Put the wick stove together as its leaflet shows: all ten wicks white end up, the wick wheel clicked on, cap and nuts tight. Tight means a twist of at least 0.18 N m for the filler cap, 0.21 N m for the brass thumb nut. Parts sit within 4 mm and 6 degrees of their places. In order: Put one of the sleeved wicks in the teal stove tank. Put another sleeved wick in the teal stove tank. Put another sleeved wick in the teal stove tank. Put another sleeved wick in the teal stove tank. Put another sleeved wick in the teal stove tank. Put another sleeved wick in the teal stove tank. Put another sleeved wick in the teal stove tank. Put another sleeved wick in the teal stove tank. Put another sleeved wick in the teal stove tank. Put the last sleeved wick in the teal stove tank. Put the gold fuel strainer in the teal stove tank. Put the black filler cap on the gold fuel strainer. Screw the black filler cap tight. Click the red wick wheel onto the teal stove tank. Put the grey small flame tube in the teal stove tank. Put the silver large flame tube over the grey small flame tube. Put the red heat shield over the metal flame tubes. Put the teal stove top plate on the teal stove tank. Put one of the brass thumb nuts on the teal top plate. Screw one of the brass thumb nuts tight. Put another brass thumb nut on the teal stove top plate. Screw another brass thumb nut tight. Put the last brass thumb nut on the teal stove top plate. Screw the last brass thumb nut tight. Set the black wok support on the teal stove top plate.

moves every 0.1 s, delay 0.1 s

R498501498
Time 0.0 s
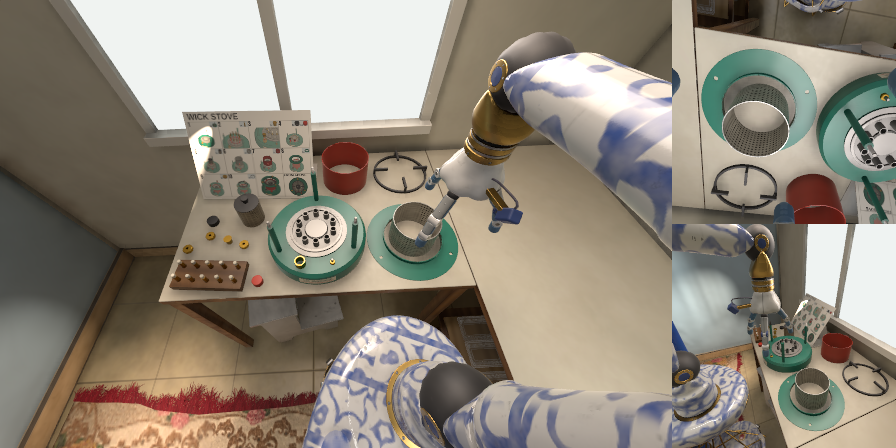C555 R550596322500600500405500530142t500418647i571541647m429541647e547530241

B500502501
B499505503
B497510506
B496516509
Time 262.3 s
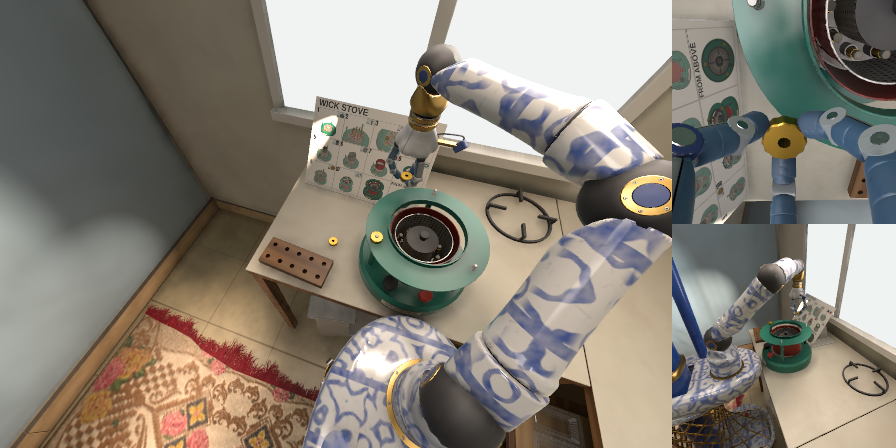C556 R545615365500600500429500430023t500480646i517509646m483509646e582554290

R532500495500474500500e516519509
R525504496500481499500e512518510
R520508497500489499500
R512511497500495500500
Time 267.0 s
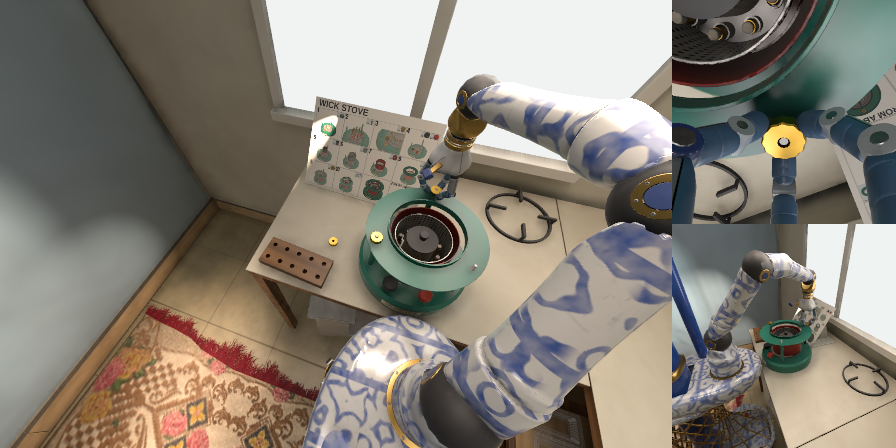C556 R564626363500600499501501600023t500480646i517509646m484509646e575544280

R500499498501556500500e493506516
R500499498501557500500
R500499498501556500500
R499499498501556499500
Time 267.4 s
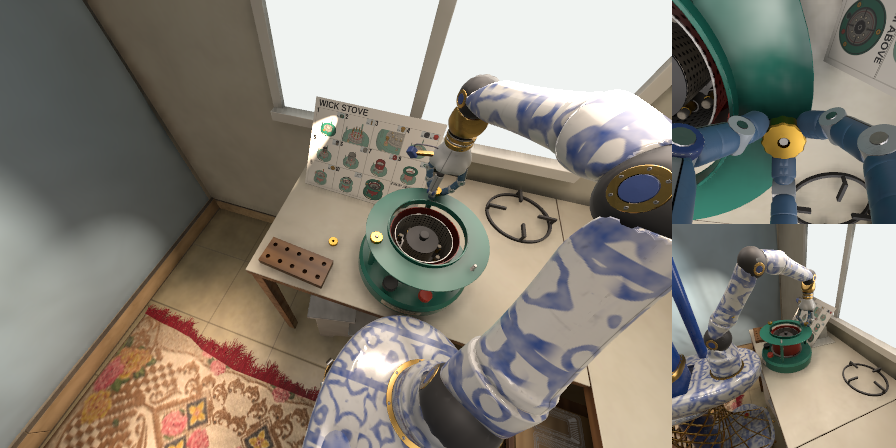C556 R565626363500600499578501563023t500480646i517509646m483510646e569541280

R499499499501556499500e496509517
R500498498501556500500
R500498498501553500500
R500499498501532500500
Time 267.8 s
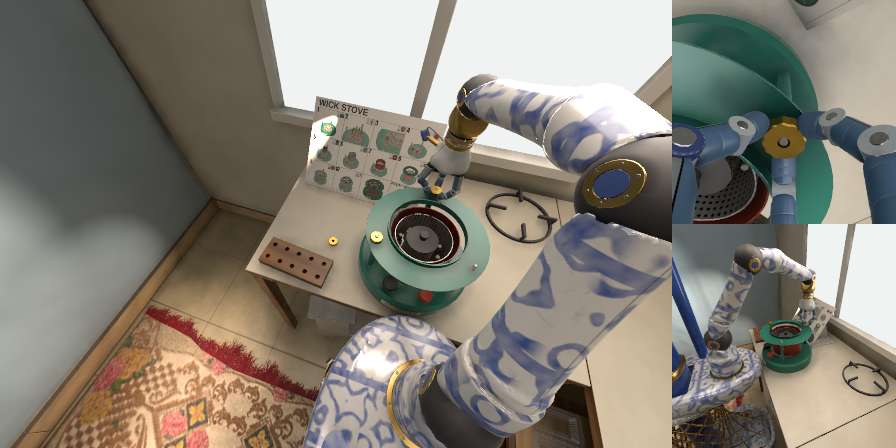C556 R565626363500600499599500483023t500480646i517509646m483510647e564540280

hold
hold
R500498498500500500500
hold
hold
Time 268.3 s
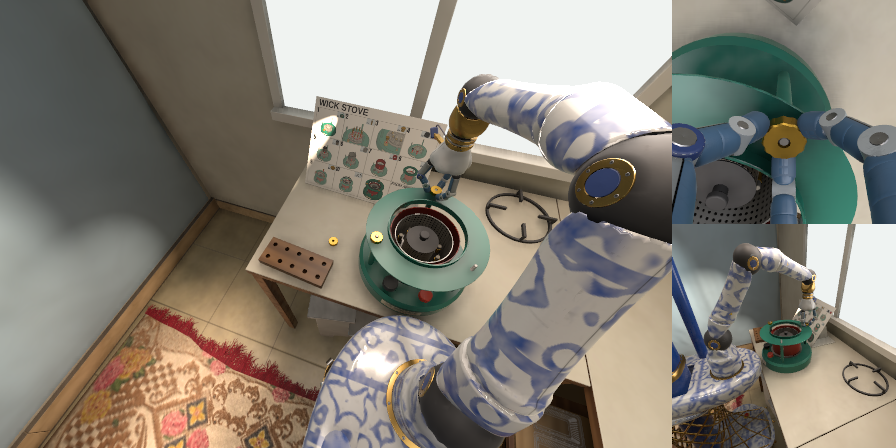C556 R565626363499600500597500474023t500480646i517510646m483510647e563539280

R500501497
hold
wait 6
Ri485493493m515491492
R500499498500498500500t500506498i493497497m508495497
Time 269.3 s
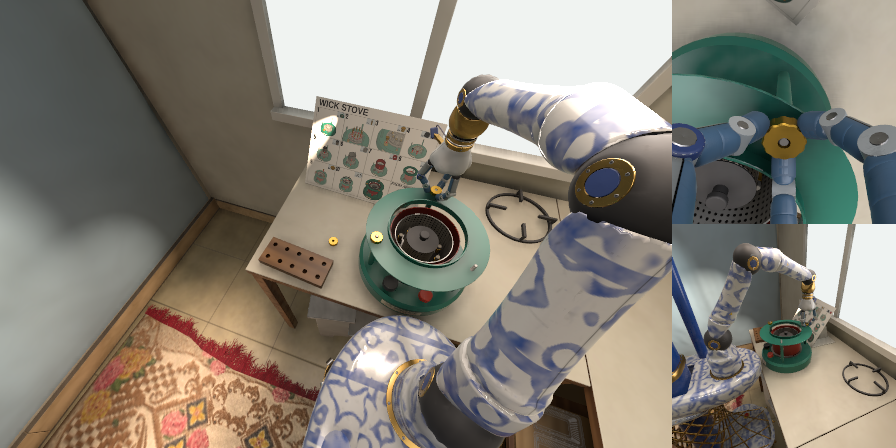C556 R565626363500600500597500474023t500480646i517510646m483510647e563539280

R500498498500494500500t500499500i499500500m500500501
R500496499500482500500i501500500m499500500
R500495498500468500500t500499500i501501500m499501500
R500495498500457500500t500498500i502501500m499502499
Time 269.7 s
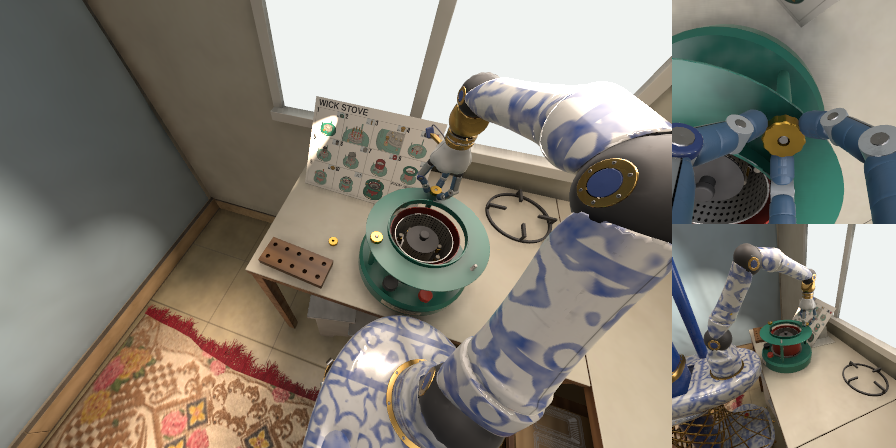C556 R565625363500600499600500502027t500478647i518510647m480510648e564540279

R499496498500449500500t500497500i503502500m499502499
R500498498500446500500i503501499e521517517
R500500498499445500500m498502500
R500500498499445501500i502501500
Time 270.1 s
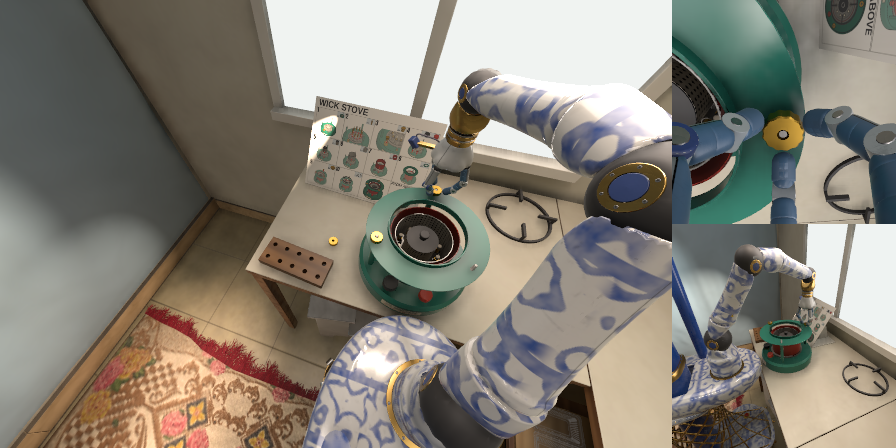C556 R565624364501600499567500574032t500475647i521512646m479512647e569541279

R499500498500445501500
R500500498500446500500e523519518
R500500498500446500500
R500501498499446501500
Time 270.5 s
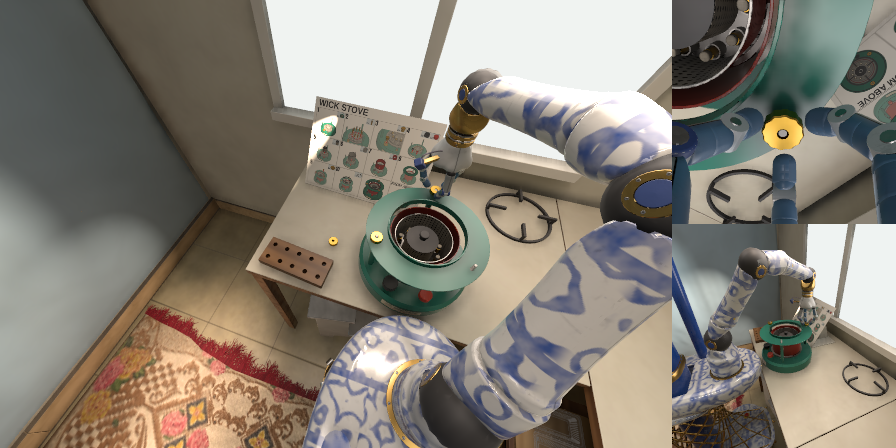C556 R565624364501600500500500600034t500475647i522513646m478513647e574543279

R499500498499446500500
R499500498500445500500t500499500e521523519
R500500498500446501500
R501500498500446500500
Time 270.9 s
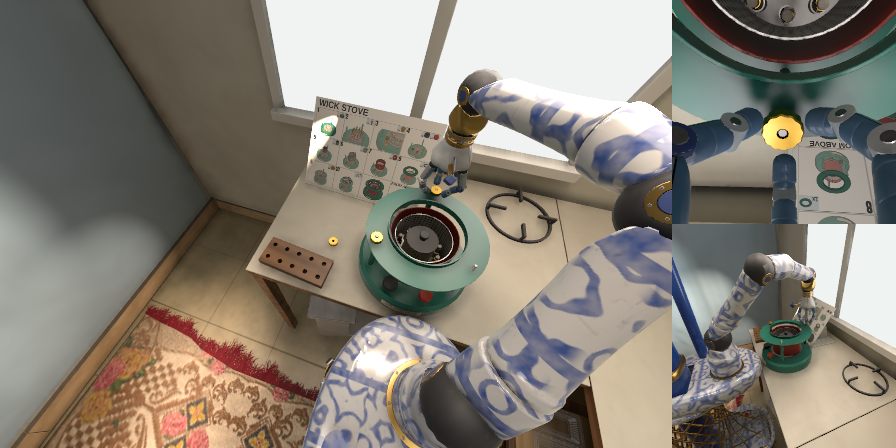C556 R565624364500600500425500566034t500475647i522513646m478513647e581547280

R499500498500446500500e518525520
R499500497499446500500
R500501498499446500500
R499502498500446500500e516528520
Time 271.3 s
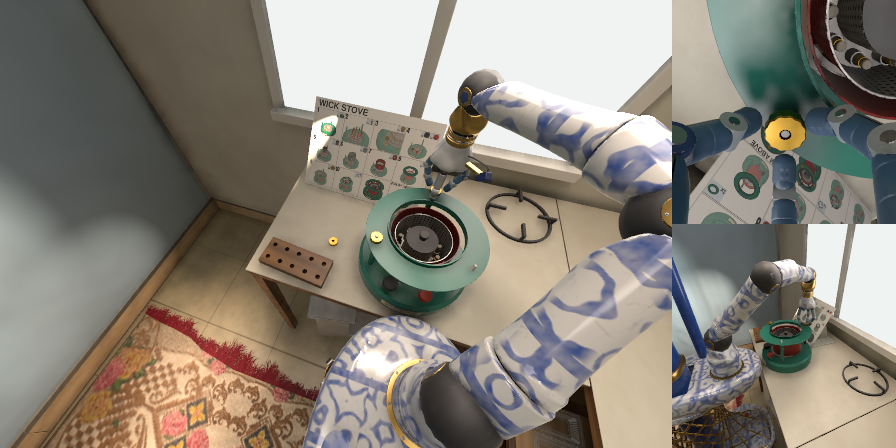C556 R565624363500600500402500478034t500474647i522513646m478513647e589553282

R500503498500445500500
R500504498500445501500
R499505498500450501500
R499504498500470500500e506522519
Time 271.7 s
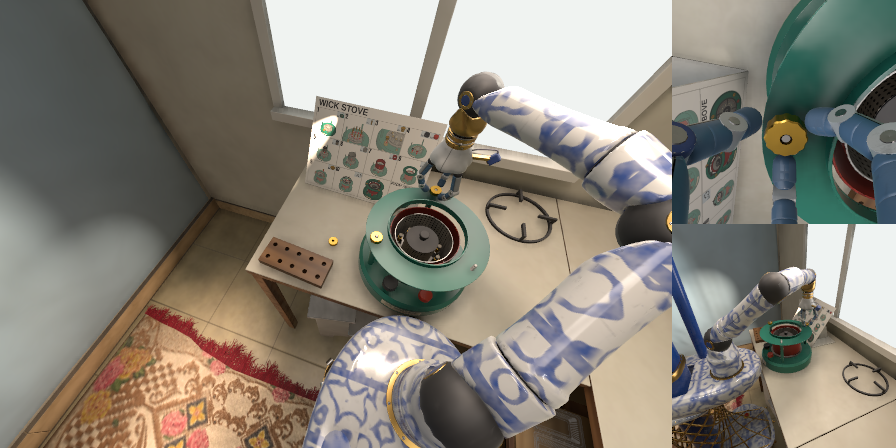C556 R565625363500600500450500413035t500474647i522513646m478513647e596560283

R500501499500490500500
R500500498
hold
Rt500503500i498499500m503498500
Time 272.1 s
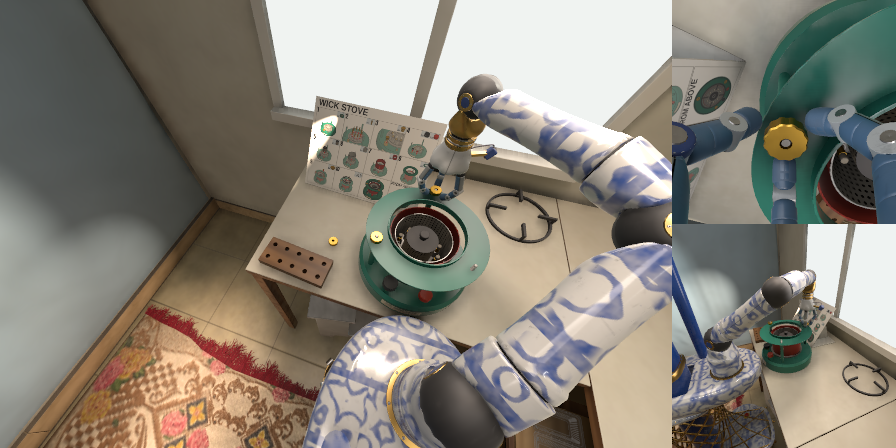C556 R565626363500600500458500409035t500474647i522513646m478513647e597562284

R499500499500502500500t500505500i496498500m505497500
R499500498500504500500t500505500
R500500498501504500500t500505500i496497500m505497500
R500500498501505500500t500505500i501500500m503498500
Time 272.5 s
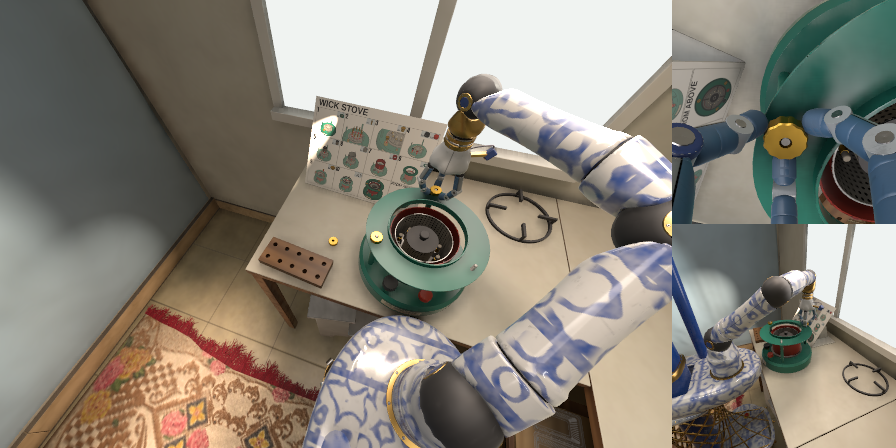C556 R565626363500600500454500411027t500479647i520511647m482511647e597561284

R500500498500517500500t500505500i501500500m501499499
R500500499500531500500t500503499i494498498m506496497
R500500498501543500500t500507496i487494494m512492493
R500500497501551500500t500511494i481491491m516488491e489498511
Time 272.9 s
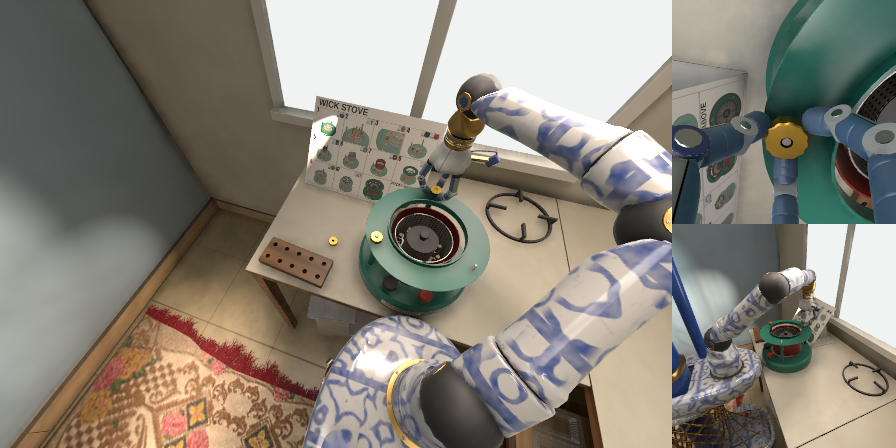C556 R565626363500600500421500439025t500481647i520511647m483511647e593557283

R500499498501553500500t500513493i481491490m517488490
R500499498501554500500i482492492
R500498498501555500500t500512494e488499513
R499498498501555500500
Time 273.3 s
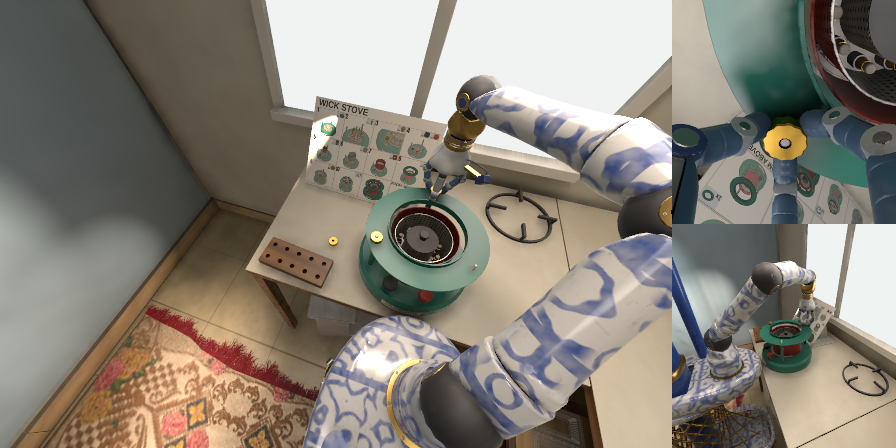C556 R565626363500600500402500518023t500481646i518510646m484510647e587551281

R500498498501554500500i483491491
R499498498501554500500
R500498498501554500500e490504515
R500498498501554500500
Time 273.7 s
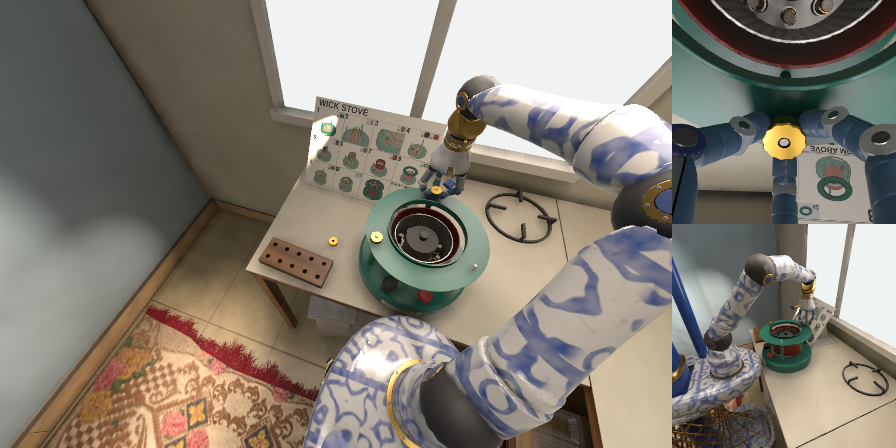C556 R565626363500600499448501585023t500481646i518510646m484510647e580546280

R499498498501554500500
R499498498501554500500
R499497498501554500500e494506517
R499497498501554500500
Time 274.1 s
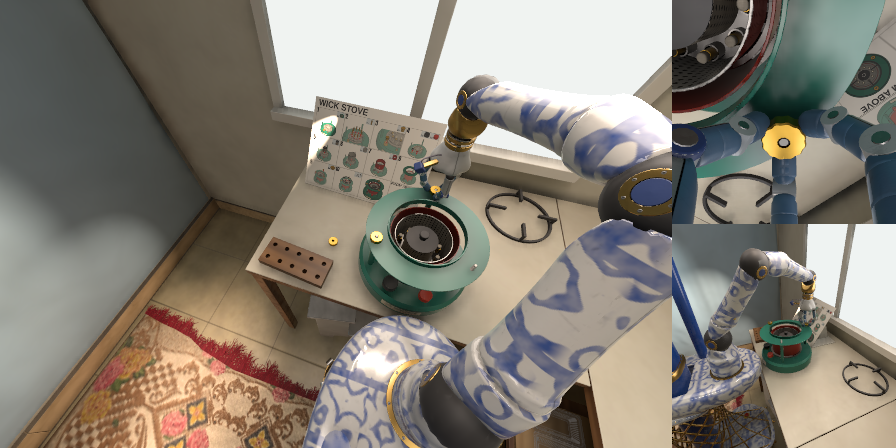C556 R565626363500600499519501598023t500480646i518509646m484510647e574543280

R499498498501554500500
R499497499501554499500
R499497499501554499500
R499497499501554500500e498509517
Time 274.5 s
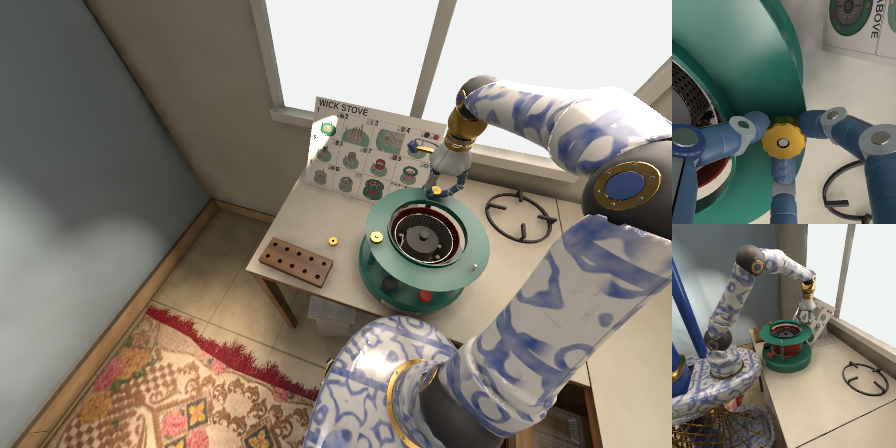C556 R565627363500600499586500551023t500480646i518510646m483509647e568541280

R499497498501553500500t500514494i484492492m517490491
R499497499501550500500
R499497499501531500500
hold
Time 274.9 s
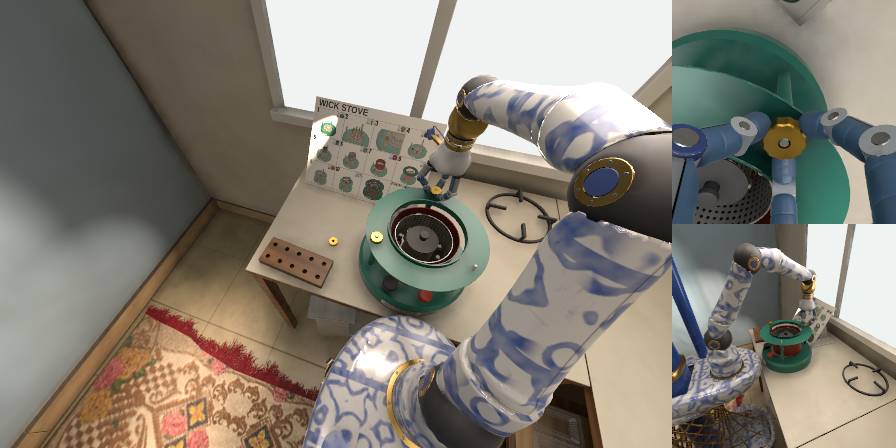C556 R565626363499600499597500475023t500481646i517511646m483510647e563539280

hold
hold
R500501497500500500500
hold
hold
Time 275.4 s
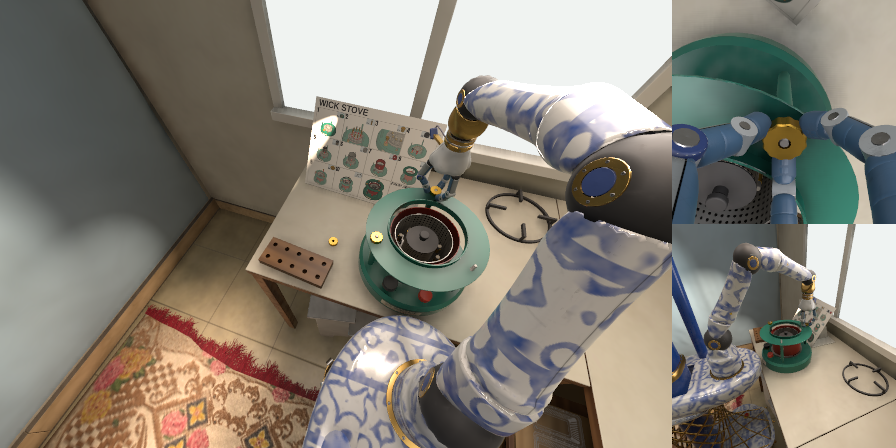C556 R565627363500600499596500474023t500481646i518511646m483510647e563539280

hold
R500498499500498500500t500508497i490494496m511493495
R500496499500493500500t500501499i498499499m502499499
R500495499501481500500t500499500i501500500m500501500
R500494499501468500500t500499500i501501500m499501500
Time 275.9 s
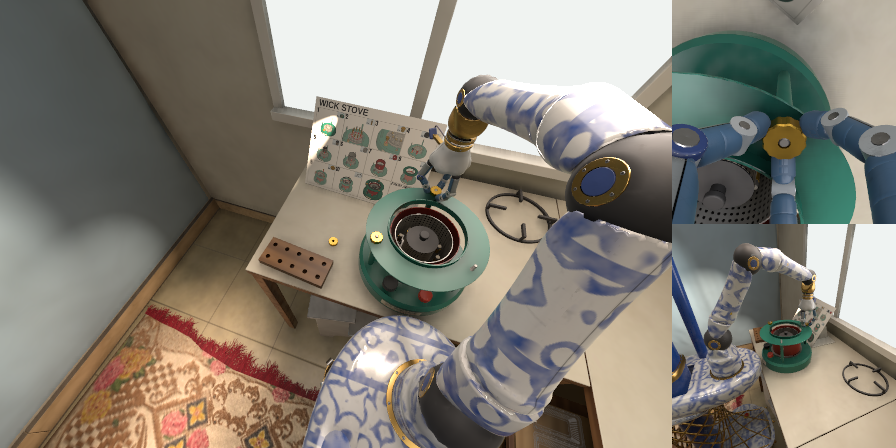C556 R565626363500600499598500482025t500480647i518511647m481510648e563539280

R500494498500457500500t500499500i502501500m499501500
R500496498499449500500t500498499i503502500m499501499
R500498498499446500500t500496499i504502500m497503499e521516517
R499499498500446500500i503501500
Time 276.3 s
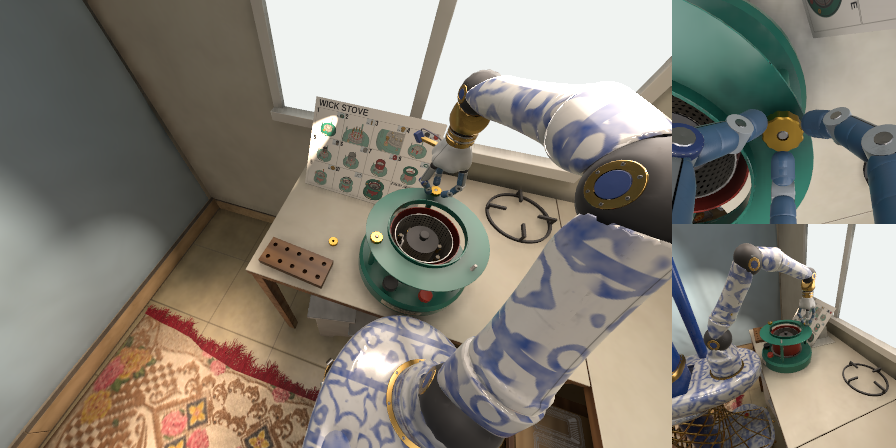C556 R565624364500600500587500549029t500478646i520512647m480511648e567540279

R500500497500445501500t500498500m498502499
R500500497499445501500
R500500498499446500500e522521519
R499500499500446500500
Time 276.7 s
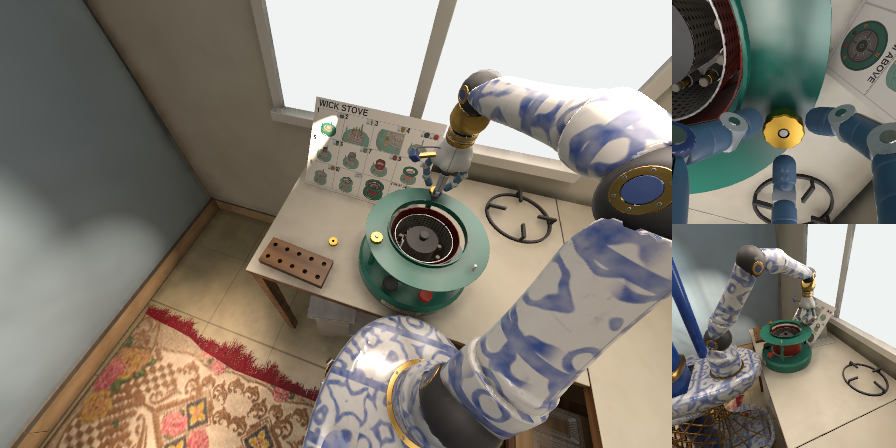C556 R565624363500600499521501598035t500475646i522513647m478513646e573543279

R499500498500446501500m500499500
R499500498500446500500
R500501498500445500500e522523519
R500500498499446500500
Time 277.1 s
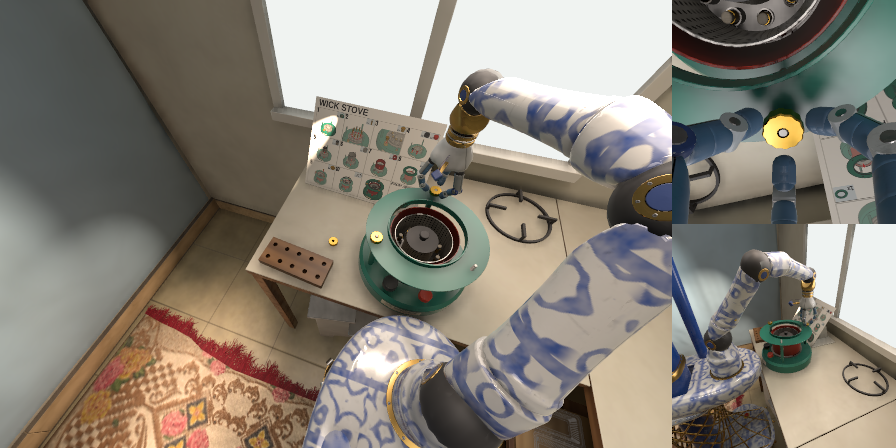C556 R565624364501600500441500581035t500475646i522513647m478513646e580546280

R500500498499446500500
R499500498500446500500e520525519
R500500498500445500500
R500501498500446501500
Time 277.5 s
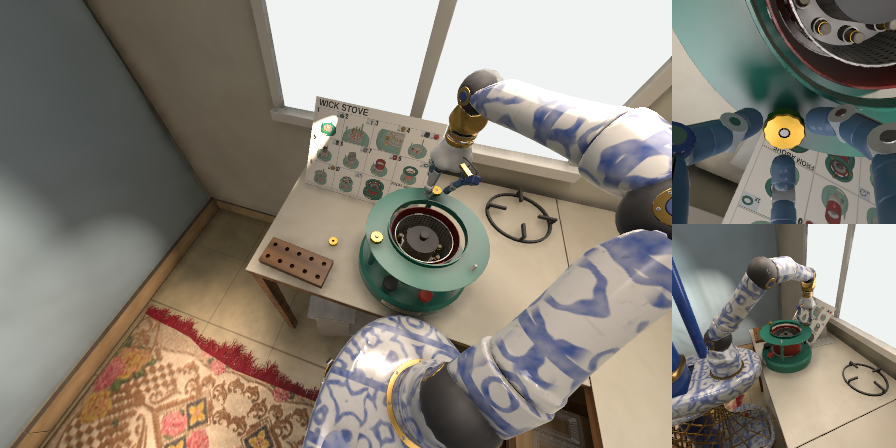C556 R565624364501600500402501520035t500475646i522513647m478512646e586550280

R499502498499446500500e517527520
R499503498500446500500
R500504498500446500500
R500505498500450500500
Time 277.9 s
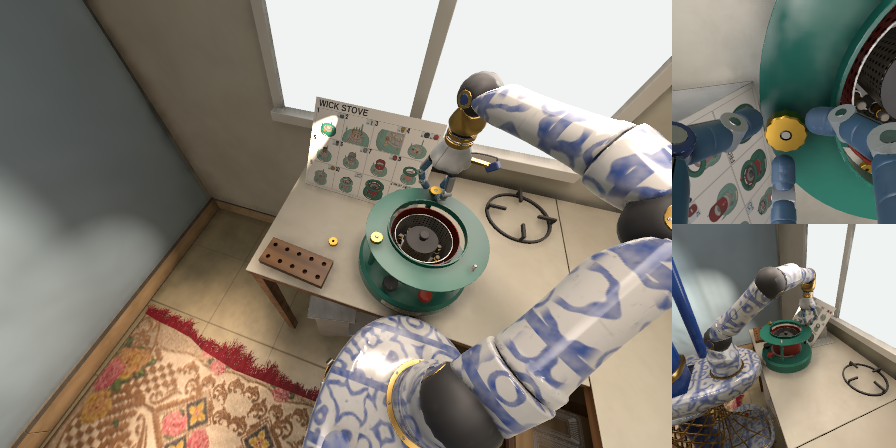C556 R565625364500600500427500432035t500475646i522513647m478512646e594558283

R499504498500469500500e507523519
R500501498500489500500
hold
hold
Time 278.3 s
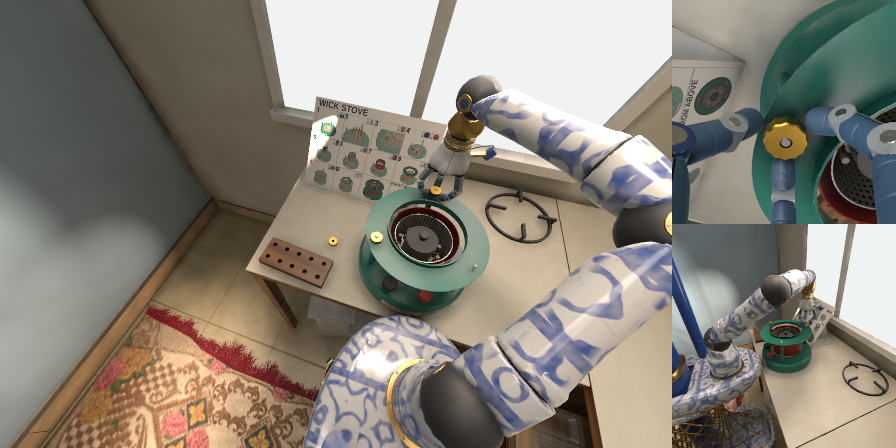C556 R565626364500600500458500409035t500475646i522513647m478512646e596561284

R499500498500503500500t500502500i497498500m502499500
R499500498500504500500t500504500i495497500m504498500
R500500498501504500500
R500500498501505500500t500504500i495497500m504498500
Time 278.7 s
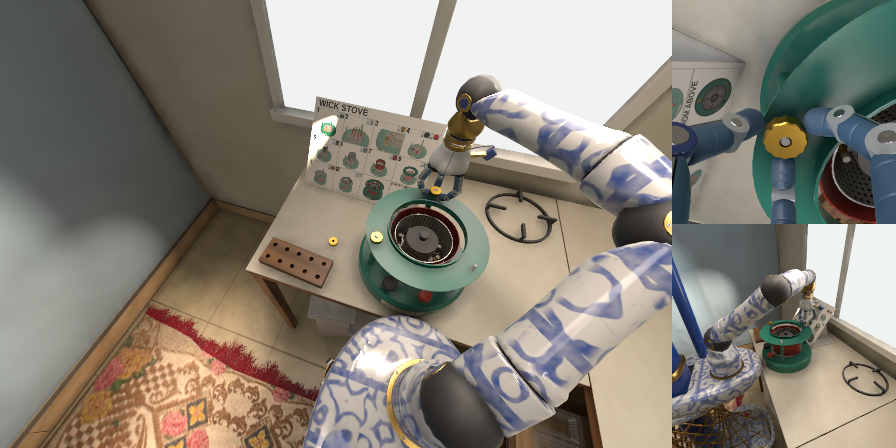C556 R565626363500600500455500411029t500477646i519511647m480511646e596561284

R500500498500517500500t500504500i500500499m502499500
R499500499500531501500t500504501m500501500
R499500498501543500500t500501499i495498498m503498498
R500499497501550500500t500505497i487494495m509495496e488498511
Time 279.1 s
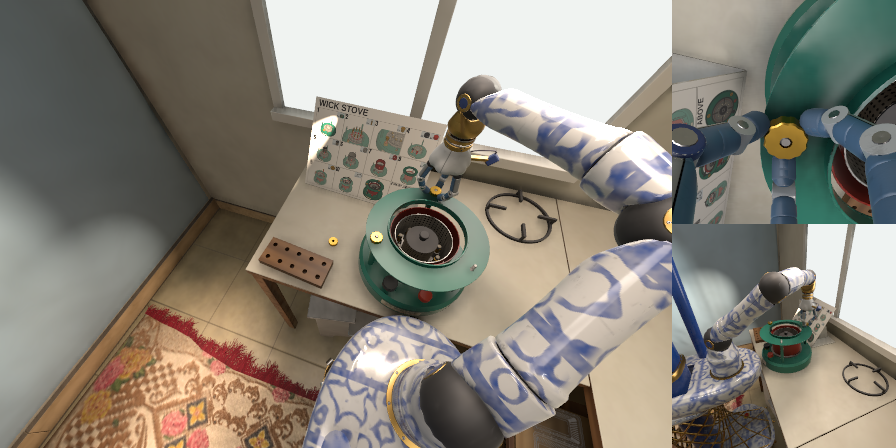C556 R565626364500600500427500432027t500480647i520511647m481511647e592557282

R499499498501553500500t500511494i481491491m515491492
R499499499501554500500t500512494i480492491m516490492
R499498499501554500500e488500513
R500498499501555500500m515491492
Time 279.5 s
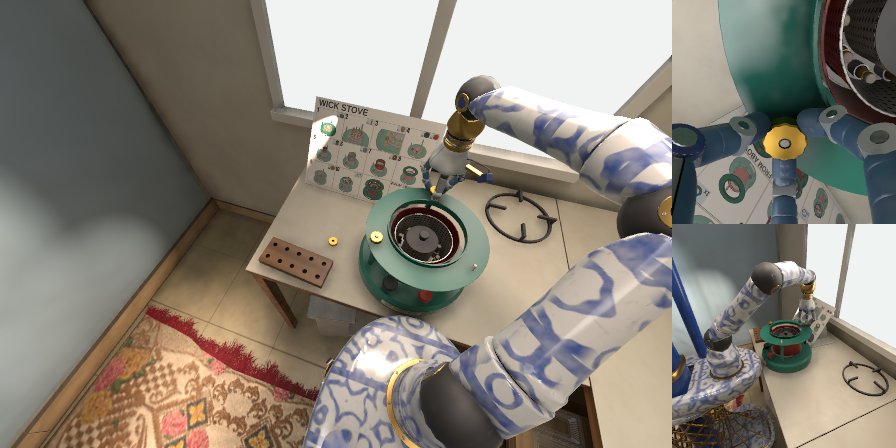C556 R565626363501600499400501507023t500481646i518508646m483510646e586551281

R500498499501554500500i481494491
R500498499502554500500
R500498499502554500500e491504515
R500497499501554500500
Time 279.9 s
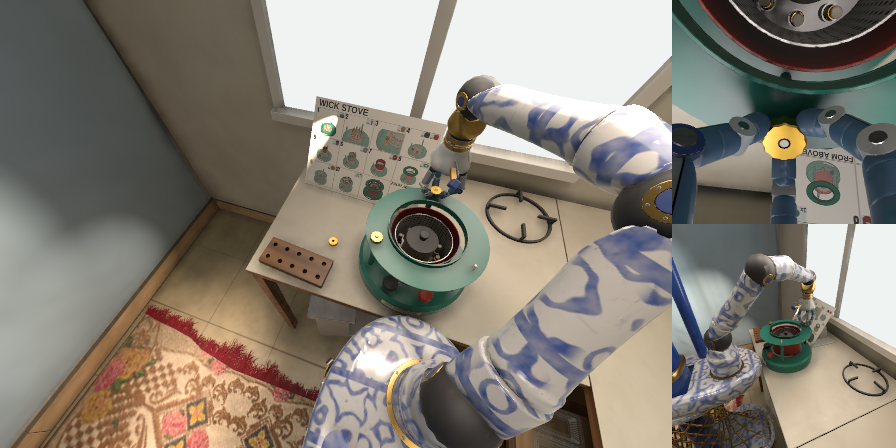C556 R565626363500600500439500580023t500481646i518508646m483510646e579546280

R500497499501554500500
R500498499501554500500
R500498499501554500500i481495491
R500497499501554499500e495507517
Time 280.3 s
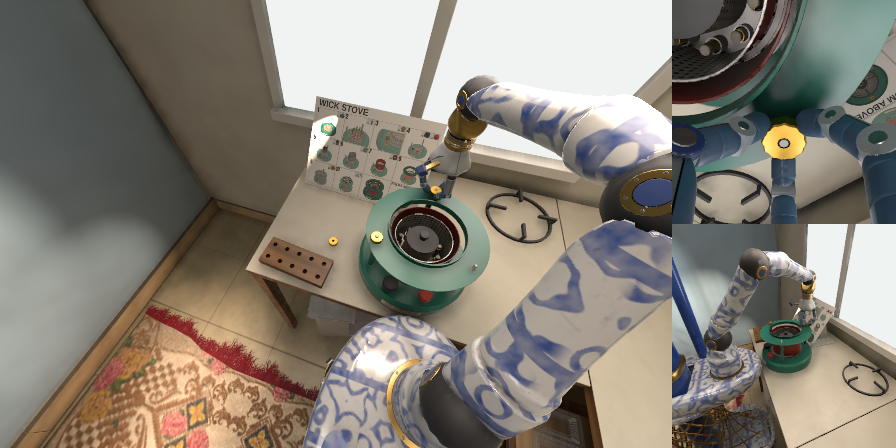C556 R565626363500600499519501598023t500481646i518508646m483509646e572542280

R500497499501554499500
R501497499501554500500
R500497498501554500500
R500497498501554500500
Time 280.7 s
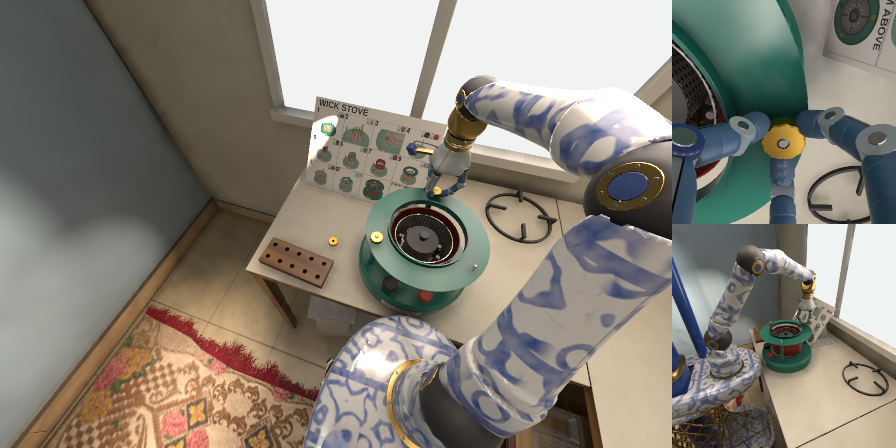C556 R565627363499600499586501551023t500481646i517508646m482509646e566540280

R500497498501554499500
R500497498501551499500e499510517
R500497498501531500500
hold
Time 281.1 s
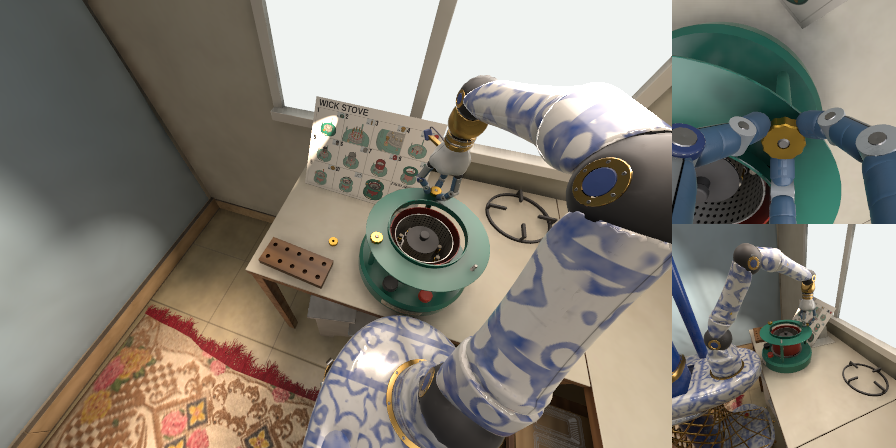C556 R565626363500600500599500483023t500481646i517509646m482509646e563539280

R500497498500501500500i482495492m518493491
hold
R500501497
hold
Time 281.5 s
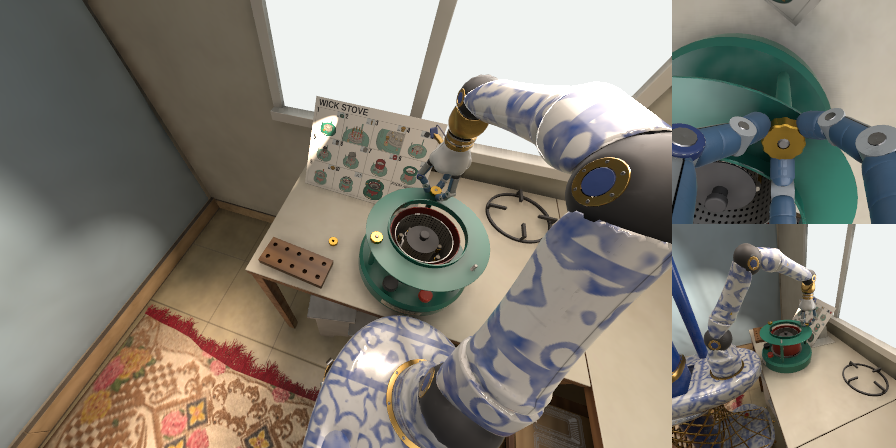C556 R565626363500600500597500474023t500481646i516509647m482509646e563539280

hold
hold
R500501497
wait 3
Rt500511495i483494492
R500498498500498500500t500505498i492498497m508497497
R500496498500494500500t500499500i500500501m500500501
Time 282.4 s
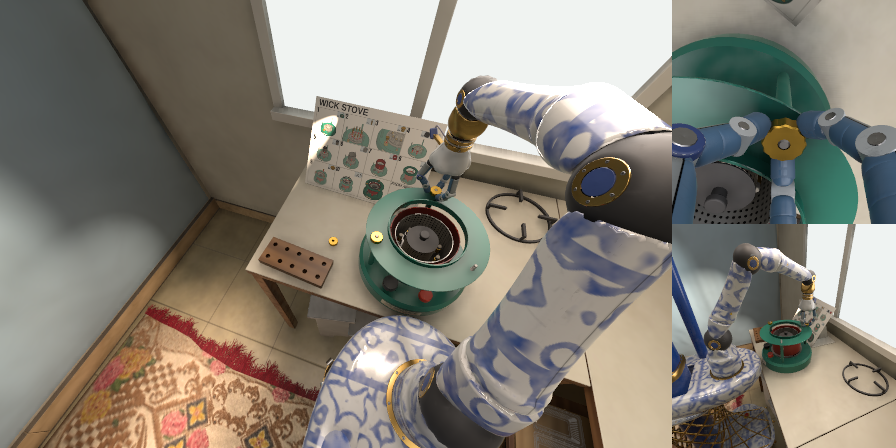C556 R565627364500600500597500475023t500481646i517509647m482509646e563539280

R500495498500482500500i501500500m499501500
R500494497500468500500t500499499i501501499m499501499
R500495497500457501500t500499499i502501499m499501499
R500496498499449501500t500498499i503502499m498502499
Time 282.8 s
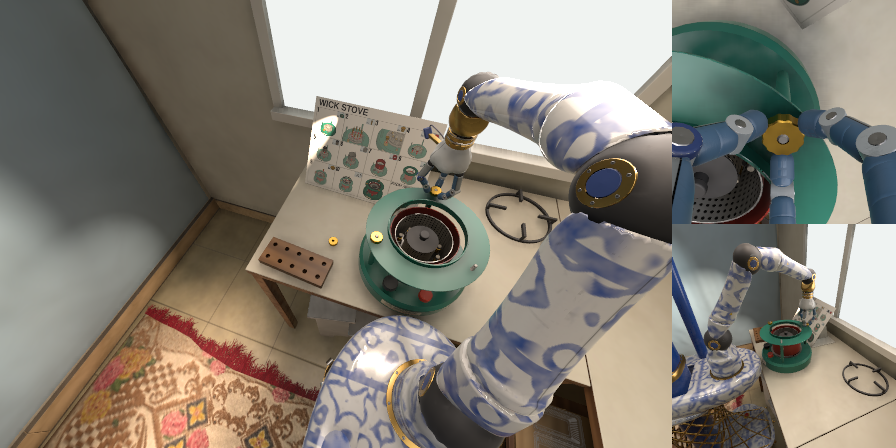C556 R565625363500600500599500511027t500478646i518510647m480510647e564539279

R499498498499446500500e521517518
R499499498500446500500t500498501i504502500
R500500498500446500500i502501500
R500500498500445500500t500499501
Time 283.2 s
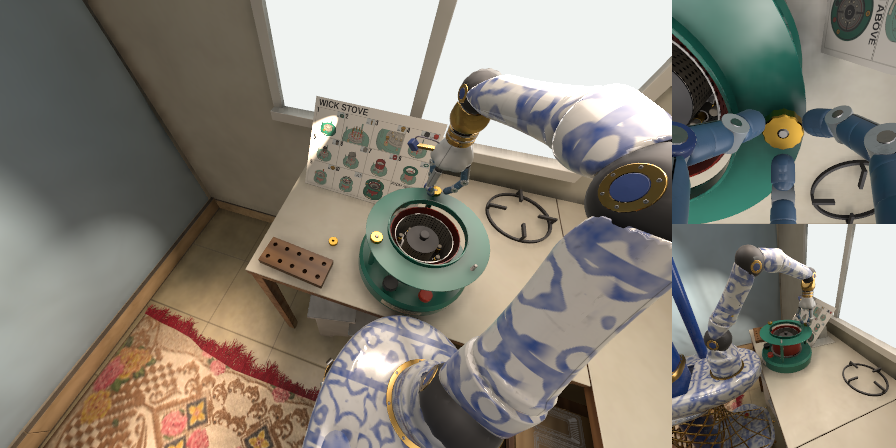C556 R565624363500600500560500580032t500476646i521512646m478512646e570541279

R499500498499445501500e523520519
R500500498499445501500t500499500
R500500498500446500500
R499500498500446500500e521521518
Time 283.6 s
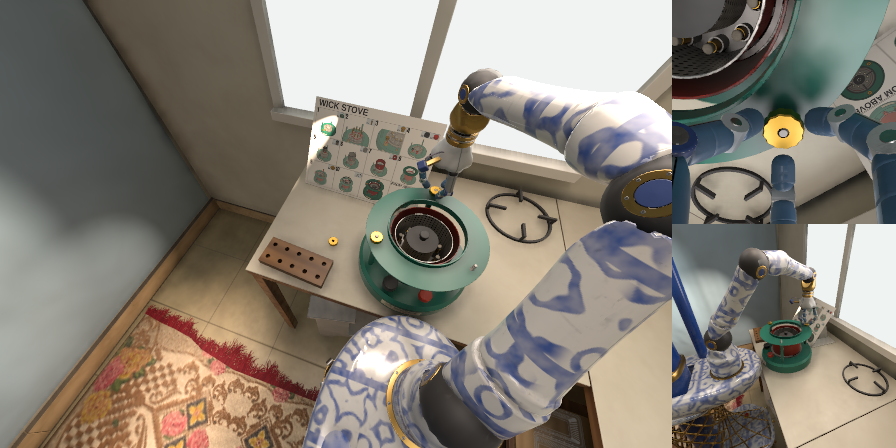C556 R565624363500600500479501598034t500475646i522512646m478512646e576544279

R499500498500446500500
R501500498500446500500
R499500498499445500500e520525520
R499500498499446500500
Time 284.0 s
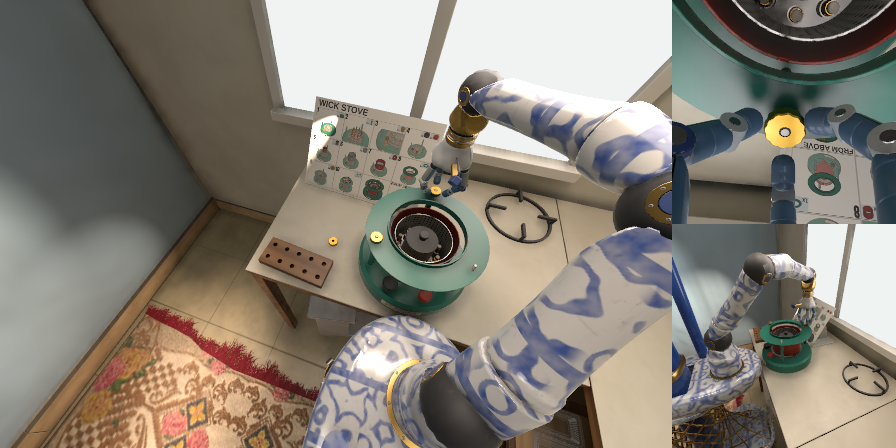C556 R565624363501600500413501549034t500475646i522512646m478512646e583548280

R500501498500446501500
R500501498500445501500e518527519
R500501498500445500500
R499503498500446500500
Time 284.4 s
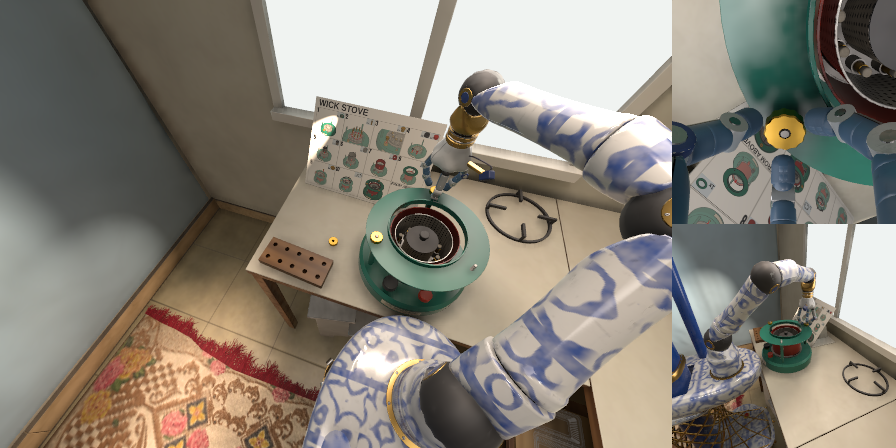C556 R565624364500600500406500467034t500475646i522512646m478512646e591554282

R499505497500446500500e515529521
R500505498500450500500e514530521
R500504499500470500500
R499501498500489500500
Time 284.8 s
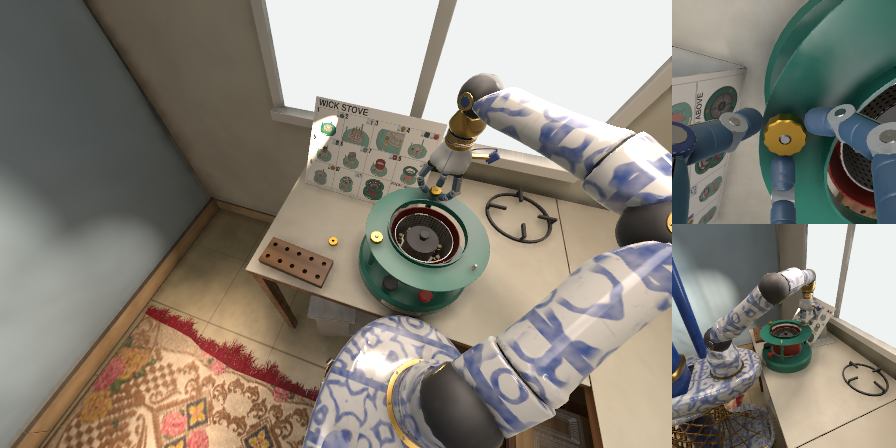C556 R565626363500600500454500411034t500475646i522512646m478512646e596561284

hold
hold
R500500498500503500500t500502500i498499500m501500500
R500500498500504500500t500504500i496498500m503499500
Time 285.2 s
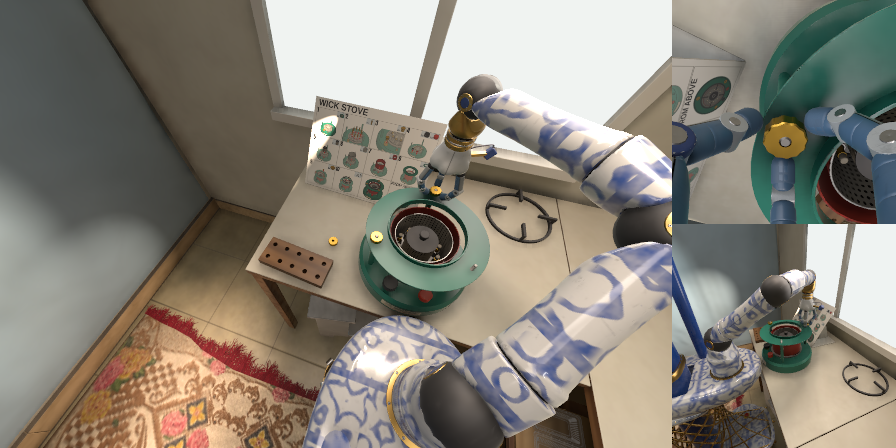C556 R565626363500600500458500409034t500475646i522512646m478512646e596561284

R499500498501504500500
R499500498501506500500t500504500i496498500m503499500
R500500498500517500500t500504500i500501500m503498500
R499500499500530500500t500504501i501501500m499501501
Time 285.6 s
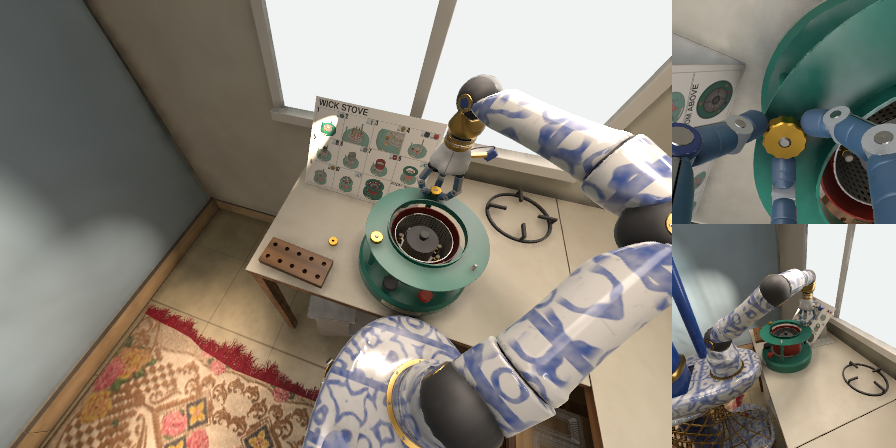C556 R565626363500600500449500414027t500479646i519511647m480511646e595560283

R499499499501542500500t500501500i497498499m501499500
R500499498501551500500t500505497i489494495m507495496e489498511
R500499497501554500500t500510494i483490492m514492493
R500499498501554500500t500513494i482490491m515492492
